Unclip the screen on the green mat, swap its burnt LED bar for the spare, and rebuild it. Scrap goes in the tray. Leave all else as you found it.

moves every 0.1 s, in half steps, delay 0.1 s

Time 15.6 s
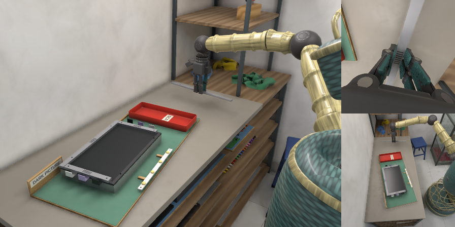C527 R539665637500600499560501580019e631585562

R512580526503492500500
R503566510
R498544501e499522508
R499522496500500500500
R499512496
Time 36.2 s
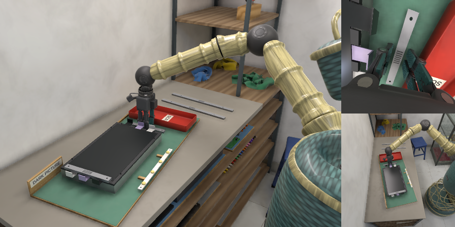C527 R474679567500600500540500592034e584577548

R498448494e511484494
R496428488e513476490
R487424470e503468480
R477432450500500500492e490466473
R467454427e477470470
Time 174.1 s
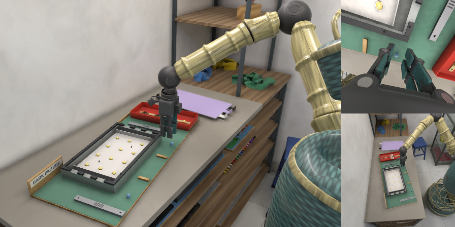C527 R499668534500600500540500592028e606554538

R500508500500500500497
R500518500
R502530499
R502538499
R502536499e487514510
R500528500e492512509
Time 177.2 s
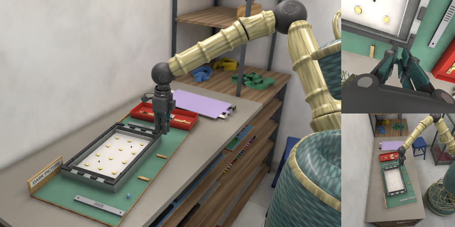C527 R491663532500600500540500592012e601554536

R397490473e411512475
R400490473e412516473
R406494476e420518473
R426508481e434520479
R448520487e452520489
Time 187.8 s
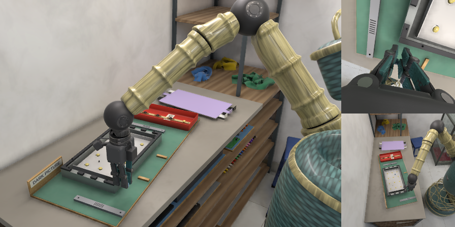C527 R463667457500600500540500592012e558546496

R439488581e484532532
R437494585e477538530
R436494588e476540528
R436494588e474540525
R437494585e471542522
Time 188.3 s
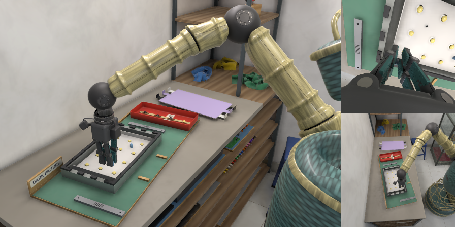C527 R447662478501600499540500592012e553555505

R440496580e470542517
R453508563e472538513
R467522543e477532510
R483528520
R495526506
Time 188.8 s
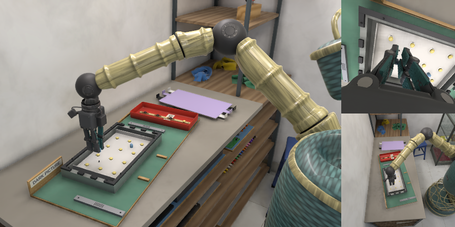C527 R433663497501600499540500592012e546566510

R500516500
hold
hold
hold
R500510500
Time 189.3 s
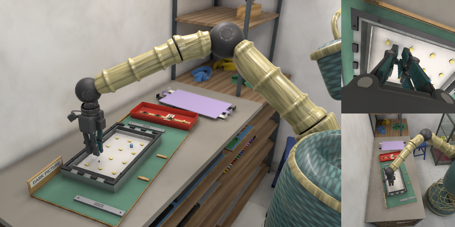C527 R432667498500600500540500592012e545568510

R500522503
R500530503
R498530501
R500524500
R500518500
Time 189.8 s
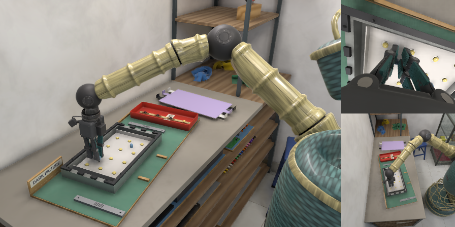C527 R432673499500600500540500592012e543570511

R500514500
R500518500
R500518500e496510505
R500522500e496510505
Re497508502
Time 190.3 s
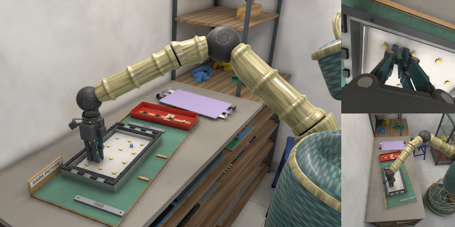C527 R432675499500600500540500592012e542572511

hold
R500518500
R500514500
R500510500
R500506500
hold
hold
R500500500500500500500
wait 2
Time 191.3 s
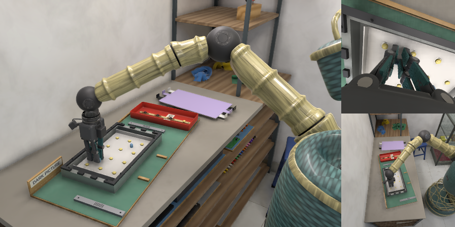C527 R432675499500600499540500592012e542572511

hold
R500500500500500500514
hold
hold
hold
R499496498
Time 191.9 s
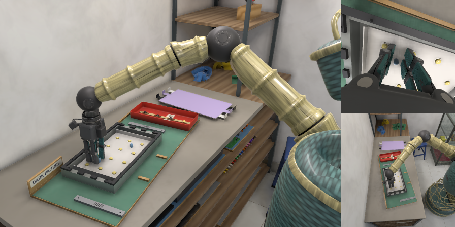C527 R432675499500600499540500592026e542572511

R500488500
R502472499
R503448500
R510438507501498502500
R526448518503492500500e536474515
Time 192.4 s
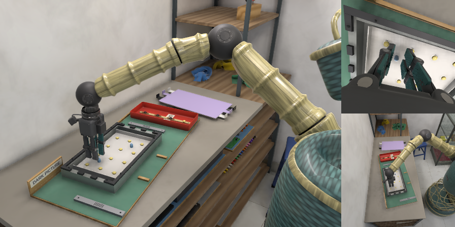C527 R432669499500600499540500592026e544569510

R545468533502486499500
R565488549500482500500
R578496557500478500504
R586498561500476500500e579488558
R586500561500476500500e580492560
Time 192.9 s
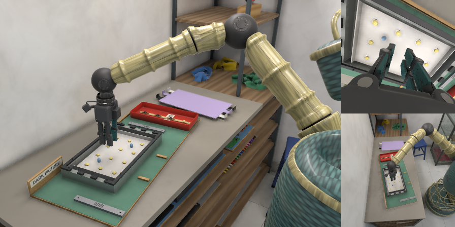C527 R446661509499600501527499596030e559562519

R584502562502476499500e579496555
R584498562502476499500e581498551
R586498561502476499500e585500549
R586500561502476499500e586504548
R586500561502476499500
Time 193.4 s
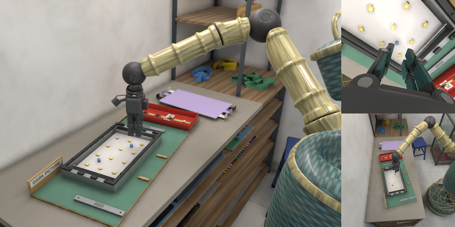C527 R469661526499600501504499600030e582561535

R584502562500476497500
R584500562500476497500e589514541
R586500561502476499500e593520540
R586500561500476500500e594522534
R586498561500476500500e593524530
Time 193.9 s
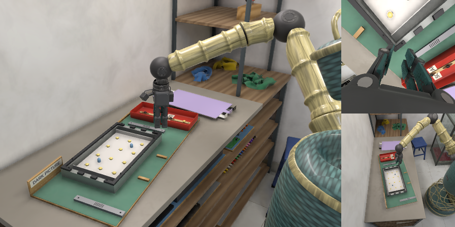C527 R493661543499600502480498598030e608564547

R584498562502476499500e592526528
R584500562502476499500e589530525
R583500560502476499500e590534522
R586500561502476499500e592536518
R586500561502476499500e591538514
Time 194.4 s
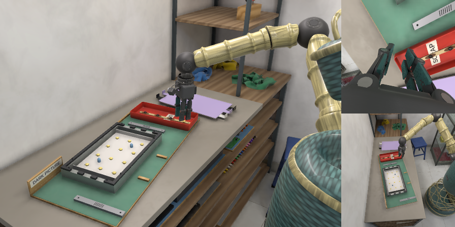C527 R517661561498600502458497591030e634572554

R586500561502476499500e590544512
R584500562502476499500e587548509
R584498562502476499500e583550507
R584498562502476499500e581552504
R584498562502476499500e578554501
